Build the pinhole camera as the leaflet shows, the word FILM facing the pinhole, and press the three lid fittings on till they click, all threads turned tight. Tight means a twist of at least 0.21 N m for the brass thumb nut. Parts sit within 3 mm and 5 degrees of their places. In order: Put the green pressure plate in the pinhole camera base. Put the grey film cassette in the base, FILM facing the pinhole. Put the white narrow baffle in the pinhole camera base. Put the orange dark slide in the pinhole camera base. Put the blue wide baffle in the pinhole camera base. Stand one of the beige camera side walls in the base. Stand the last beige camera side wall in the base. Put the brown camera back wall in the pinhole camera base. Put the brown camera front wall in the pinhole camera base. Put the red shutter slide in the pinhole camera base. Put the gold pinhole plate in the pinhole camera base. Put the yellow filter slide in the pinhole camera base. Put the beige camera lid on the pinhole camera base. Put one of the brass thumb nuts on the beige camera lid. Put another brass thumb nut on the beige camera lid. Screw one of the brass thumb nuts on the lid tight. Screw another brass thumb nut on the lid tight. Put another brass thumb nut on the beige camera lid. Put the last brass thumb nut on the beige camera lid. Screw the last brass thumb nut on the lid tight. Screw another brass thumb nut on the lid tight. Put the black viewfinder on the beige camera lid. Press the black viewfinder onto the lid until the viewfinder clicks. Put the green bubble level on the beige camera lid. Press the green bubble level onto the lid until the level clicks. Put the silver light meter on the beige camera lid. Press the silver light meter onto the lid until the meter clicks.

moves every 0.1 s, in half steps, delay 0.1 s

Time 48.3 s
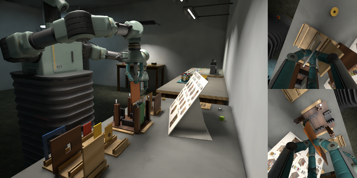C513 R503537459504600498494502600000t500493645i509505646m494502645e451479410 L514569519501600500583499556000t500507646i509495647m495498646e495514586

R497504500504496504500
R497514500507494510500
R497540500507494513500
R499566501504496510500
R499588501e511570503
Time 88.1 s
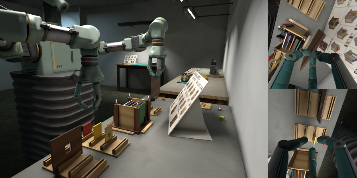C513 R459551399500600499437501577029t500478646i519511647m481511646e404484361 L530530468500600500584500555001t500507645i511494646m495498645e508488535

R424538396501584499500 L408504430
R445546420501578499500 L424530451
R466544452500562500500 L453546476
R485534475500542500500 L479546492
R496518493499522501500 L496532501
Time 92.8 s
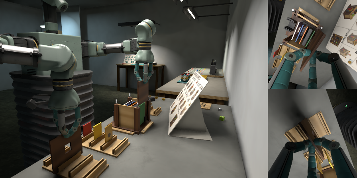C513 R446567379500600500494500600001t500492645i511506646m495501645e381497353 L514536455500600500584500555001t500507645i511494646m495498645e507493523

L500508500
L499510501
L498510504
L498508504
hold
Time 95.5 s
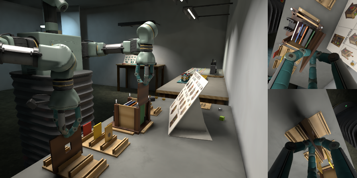C513 R446567379500600500494500600001t500492645i511506646m495501645e381497353 L514538454498600501584501554001t500508645i511495646m495499645e507494522

L497482503
L497478503
hold
hold
hold
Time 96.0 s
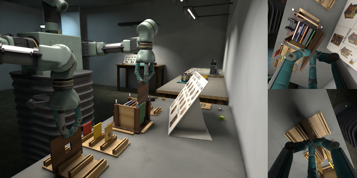C513 R446567379500600500494500600001t500492645i511506646m495501645e381497353 L514536454497600501584501554001t500507645i511494646m495499645e506492522

hold
L500502503
L500506506500498500500
L500508506
L500510506
L498510504
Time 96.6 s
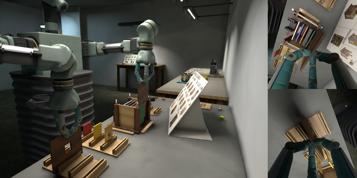C513 R446567379500600500494500600001t500492645i511506646m495501645e381497353 L514537454497600502584501555001t500507645i511494646m495499645e506493522

L497510503
L497506503
hold
hold
hold
L498516504e500518492
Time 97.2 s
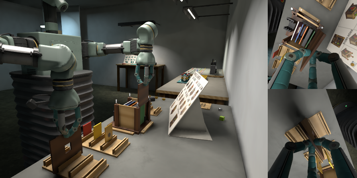C513 R446567379500600500494500600001t500492645i511506646m495501645e381497353 L514539454497600501584501555001t500507645i511494646m495499645e507494522

L498536504e502534493
L497564503501500499500e500552494
L499578501e499558496
L497592503e497568497
L497590503
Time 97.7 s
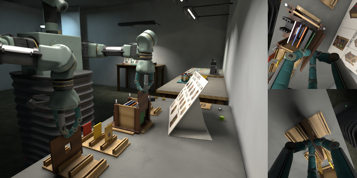C513 R446567379500600500494500600001t500492645i511506646m495501645e381497353 L514550454498600502584501555001t500507645i511494646m495499645e507501522

L498574504
L498554504t500487492i480511487m518509487
L500530503t500495497i493504496m507503496
Lt500501500i501500500m499500500
Lt500502500i502499500m498499500
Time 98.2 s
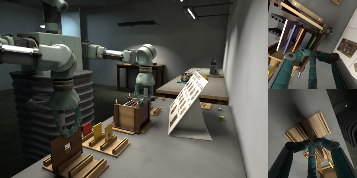C513 R446567379500600500494500600001t500492645i511506646m495501645e381497353 L514563454498600502584500555002t500508645i512494646m494498645e506512523

Lt500503500i502499500m497499500
L497496503t500504499i502498499m497498499
Lt500508500i506496499m491494500
Lt500508501i504497500m491494501
Lt500506502i502498501m493494502
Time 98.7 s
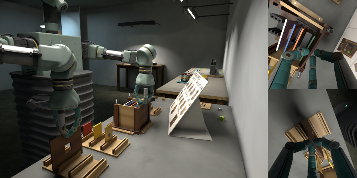C513 R446567379500600500494500600001t500492645i511506646m495501645e381497353 L514563454498600502584500555016t500515645i517491646m488494645e506512523

Lt500503501m496497501
Lt500502501
Lm499499500
hold
hold
L500480503
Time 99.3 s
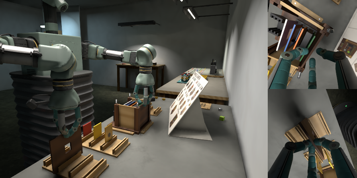C513 R446567379500600500494500600001t500492645i511506646m495501645e381497353 L514563454498600502584500555024t500520647i518490647m482490647e506512523

L496460498t500504500i504498500m496498500
L478436479t500513500i511494500m489494500
L453428456t500520500i518490500m482490500
L416438434t500520500i518490500m482489500
L385460424499500499500
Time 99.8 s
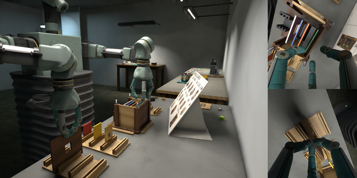C513 R446567379500600500494500600001t500492645i511506646m495501645e381497353 L510554450498600502584500555053t500535647i529483647m471483647e506507519

L360486423
L350502430i503498500e465514413
L345518437e459524412
L345528445499498499500e453530412
L346542450e448532412
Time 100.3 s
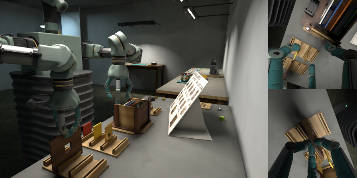C513 R446567379500600500494500600001t500492645i511506646m495501645e381497353 L481552434499600502584500555073t500545647i539478647m461477647e500506502

L350552454e442538415
L360566461
L376578470497500500500e444552437
L411574484e459550462
L448560494e475540482
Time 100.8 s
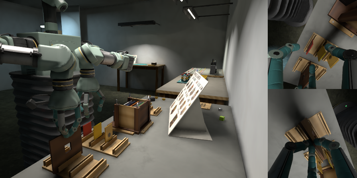C513 R446567379500600500494500600001t500492645i511506646m495501645e381497353 L451566424500600501583499556074t500545647i539478647m461477647e488515484

L477536502e489530497
Le494512497
hold
hold
hold
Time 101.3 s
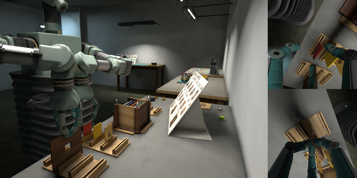C513 R446567379500600500494500600001t500492645i511506646m495501645e382497353 L447573424500600500583500556074t500545647i539478647m461477647e485520482

hold
hold
L500510506
L500522506
L500532506499498501500
L498532504
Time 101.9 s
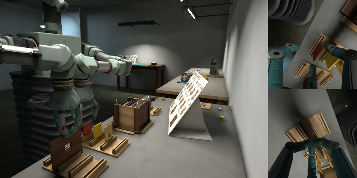C513 R446567379500600500494500600001t500492645i511506646m495501645e381497353 L447575424500600500583500556074t500545647i539478647m461477647e485521482

L498522504e499508501
Le499500499
hold
Lt500496500i496502500m503502500
Lt500488500i489506500m510506500
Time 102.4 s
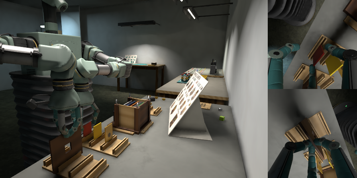C513 R446567379500600500494500600001t500492645i511506646m495501645e381497353 L446579424500600500583500556073t500545647i539478647m461477647e485523483

Lt500488500m510506500
Lt500493500i494504500m507504500
Lt500497499i496503499m504503499
Lt500494497i493504497m508506497
hold
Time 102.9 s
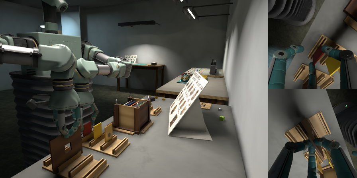C513 R446567379500600500494500600001t500492645i511506646m495501645e381497353 L446579424499600500583500556054t500535647i529484647m469481647e485523483

Lt500492498i493504498m509507497
Lm508508498
Li498501500
hold
hold
L500482503
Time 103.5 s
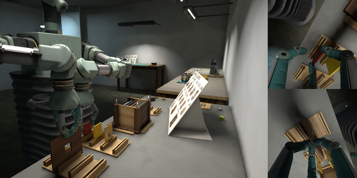C513 R446567379500600500494500600001t500492645i511506646m495501645e381497353 L446579424499600500583500556047t500534646i521488644m470480647e485523483

L500462503
L507432510
R500494503 L516410520m507510498
R500480503 L531394536
R501462504 L545386551501498499500
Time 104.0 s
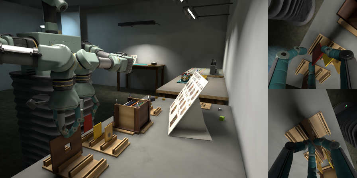C513 R446567379500600500494500600001t500492645i511506646m495501645e381497353 L448568426500600500583501556047t500534646i521488644m470480647e487517483

R507436516 L557388564500496500500
R516418532 L565394573
R529406558 L574408582500494500500
R541404576 L578418589
R549410594 L583434595501494499500
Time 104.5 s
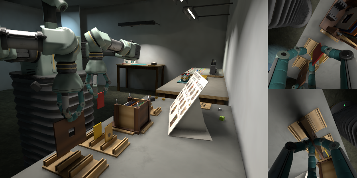C513 R449553384500600500494500600001t500492645i511506646m495501645e384491354 L461546439500600499581500559047t500534646i521488644m470481647e497501496

R552416602 L586446601501494499500e543466613
R553424609 L587462605500492500500
R556430612e602452550 L587472608501492501500
R556436615i475485482 L587486610501492501500m507511497
R555442618 L587498610501492499500
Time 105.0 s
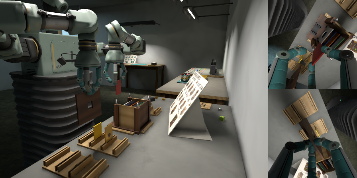C513 R461536406500600500494500600001t500492645i511506646m495501645e404481361 L480537461500600500578501563047t500534646i521488644m470481647e506494521

R555450621 L584514613501492499500
R555456624 L580524614501492499500
R557464625 L573538616500492500500
R557470625 L564548613500492500500
R558480626 L553562609500492500500
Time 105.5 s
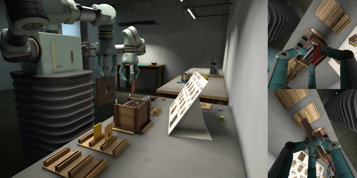C513 R473527432500600500494500600001t500492645i510506646m495501645e425473377 L497541485500600500574500567047t500534646i521488644m470481647e508495550

R557486628 L541566599501492499500
R555500626 L524560579
R553512621 L512544554501496499500
R545530603 L503524527
R536542579
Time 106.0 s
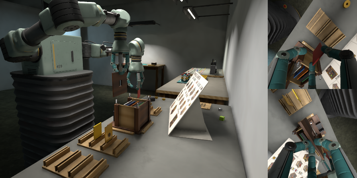C513 R486526459499600500494500600001t500492645i510506646m495501645e444472399 L505554503500600500571500570047t500534646i521488644m470481647e503502571

R520548547 L497500500
R508546520
R498530504
R496514498501500499500
hold
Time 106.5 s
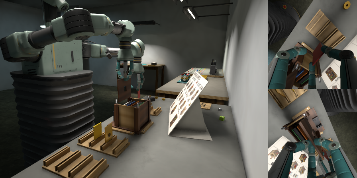C513 R490536467499600500494500600001t500492645i510506646m495501645e450478409 L505555503500600500571500570047t500534646i521488644m470481647e503503573

hold
hold
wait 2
R494498497 L495496494
R493498496
L495496494
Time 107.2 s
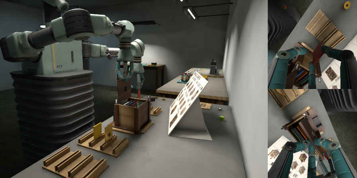C513 R490536467500600500494500600001t500492645i510506646m495501645e450478408 L505555503500600500571500571047t500534646i521488644m470481647e503503573

hold
R496498498
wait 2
R497498500501498501500
R497500500503494506500
R496500501503494506500
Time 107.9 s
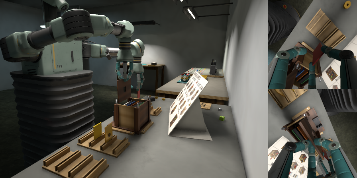C513 R489536467499600501493499600001t500492645i510506646m495501645e450478408 L505554503500600500571500570047t500534646i521488644m470481647e503503572

hold
hold
hold
R496504498
R496508498
R497512497
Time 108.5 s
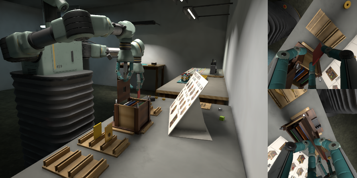C513 R489537467497600501491498600001t500492645i510506646m495501645e450479408 L505554503500600500571500570047t500534646i521488644m470481647e503503572

R499512499
hold
hold
R494498500
hold
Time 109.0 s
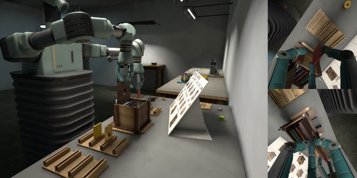C513 R490539467497600501491498600001t500492645i510506646m495501645e451481408 L505554503500600500571500570047t500534646i521488644m470481647e503503572

hold
R496512498
R499528499501498501500
R499550499
R499566499
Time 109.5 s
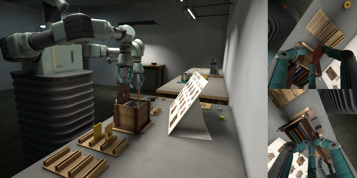C513 R489542467497600502491498600001t500492645i510506646m495501645e451482408 L505554503500600500571500570047t500534646i521488644m470481647e503503572

R496576498500500500500
R494580500
R496580498
R497576500
R496560498
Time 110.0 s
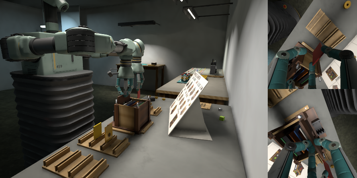C513 R489559467496600502490498600001t500492645i510506646m495501645e452493407 L505554503500600500571500570047t500534646i521488644m470481647e503503572

R496542501t500513492i480489487m517492487
R497520500t500504498i493496497m506497497
R497508500t500499500i501500500m499500500
Rt500498500i502501500m498501500
Rt500497500i502501500m497502500
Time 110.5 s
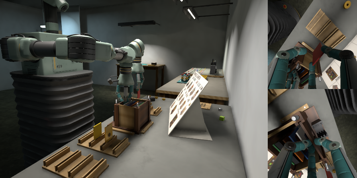C513 R489566467496600502490498600005t500490645i512507647m493501645e453499407 L505554503500600500571500570047t500534646i521488644m470481647e503503572

Rt500496500i503502500m497502500
Rt500491501i506504500m490507501
Ri505503500m491507501
Ri503501500m493506501
hold
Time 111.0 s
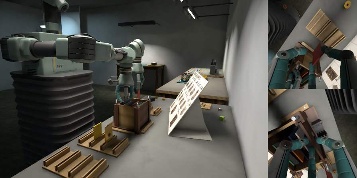C513 R489566467496600502490498600022t500481646i518510646m484508646e453499407 L505554503500600500571500571047t500534646i521488644m470481647e503503572

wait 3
Rt500499500
R496488498
R496470498
R499450482i500501500m499501500
R504436452
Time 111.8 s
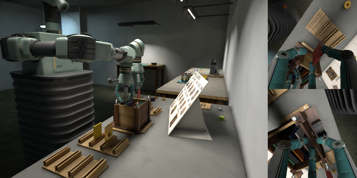C513 R489565467496600502490498600025t500480646i518510646m482510646e452498407 L505554503500600500571500570047t500534646i521488644m470481647e503503572

R504436411
R497444374500502497500
R485462350
R470480339
R457500340499502499500
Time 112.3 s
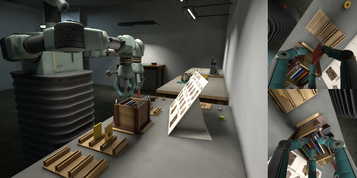C513 R490553448498600502491498600026t500479646i518511647m482511646e445489394 L505554503500600500571500570047t500534646i521488644m470481647e503503572

R447518344
R443540357497502497500
R442562371497502497500
R451572404497502497500
R468568440
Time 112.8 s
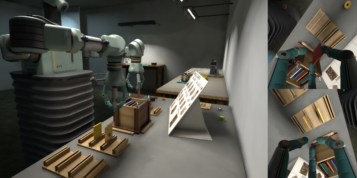C513 R480558416499600501492499600026t500479646i518511647m482511646e425492372 L505554503500600500571500571047t500534646i521488644m470481647e503503572

R484550474499502499500
R495526491
hold
hold
hold
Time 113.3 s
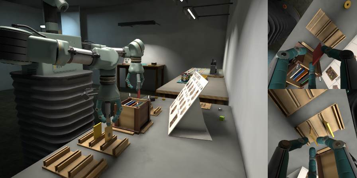C513 R476568408500600500494500600026t500479646i518511647m482511646e419498367 L505554503500600500571500571047t500534646i521488644m470481647e503503572

hold
hold
hold
R499498501
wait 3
R498510504
R498522504
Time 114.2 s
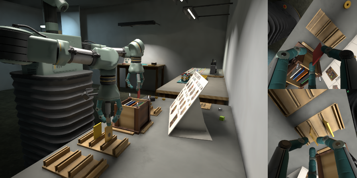C513 R476568408500600500494500600026t500479646i518511647m482511646e419498367 L505554503500600500571500570047t500534646i521488644m470481647e503503572

R497532506
R497532503
R497520503
R497510500
hold
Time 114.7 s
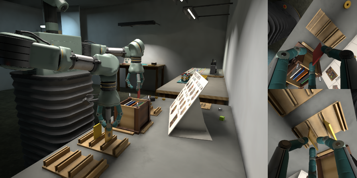C513 R476574409500600500494500600026t500479646i518511647m482511646e420501368 L505554503500600500571500570047t500534646i521488644m470481647e503503572

Rt500503500i497498500m503498500
Rt500504500i496497500m504498500
hold
Rt500504500i496497500m504498500
Rt500504500i496498500m504498500
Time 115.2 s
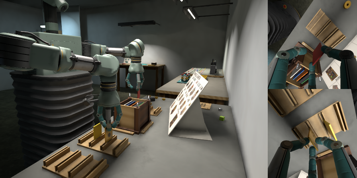C513 R476575409500600500494500600018t500483646i515508647m485509646e420502368 L505554503500600500571500570047t500534646i521488644m470481647e503503572

Ri496498500m504498500
Rt500504500i495498500m504498500
Rt500504501i495497500m504498500
Ri495497500m504497500
Rt500499500i500500499m505497500
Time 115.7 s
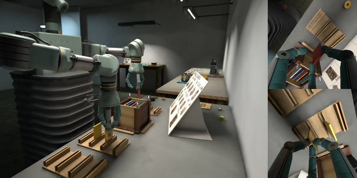C513 R476574409500600500494500600008t500488647i510506648m489506647e420502368 L505554503500600500571500570047t500534646i521488644m470481647e503503572

Rm505497500
Rm506497499
Rt500509496i487493494m510495494
Rt500517492i477487487m518490486
Rt500522488i471484479m525487479
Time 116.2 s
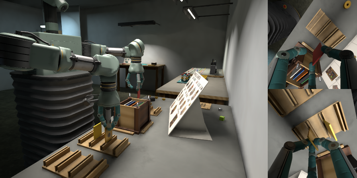C513 R476575409500600500494500600002t500490646i510505647m494502647e420502368 L505554503500600500571500571047t500534646i521488644m470481647e503503572

Rm524488480
hold
Ri473484479
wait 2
R499482501
R499462501
R500432511
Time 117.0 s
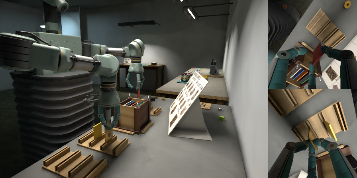C513 R476574409500600500494500600000t500492645i509505647m495502646e420501368 L505554503500600500571500570047t500534646i521488644m470481647e503503572

R501412521
R503394544
R504388562
R507390584
R511396594
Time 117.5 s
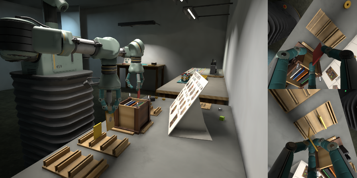C513 R477557415500600500494500600000t500492645i509505647m494501646e423491370 L505554503500600500571500570047t500534646i521488644m470481647e503503572

R513408605
R513418611
R513432619
R516444625
R515462631
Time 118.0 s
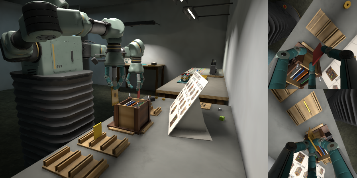C513 R480538437500600500494500600000t500492645i509505647m494501646e434479383 L505554503500600500571500570047t500534646i521488644m470481647e503503572

R517482632
R514514624
R512538607
R506552571
R500548538
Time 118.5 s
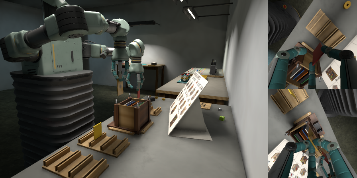C513 R484536464500600500494500600000t500492645i509505647m494501646e448478403 L505554503500600500571500570047t500534646i521488644m470481647e503503572

R498532513
hold
hold
hold
hold
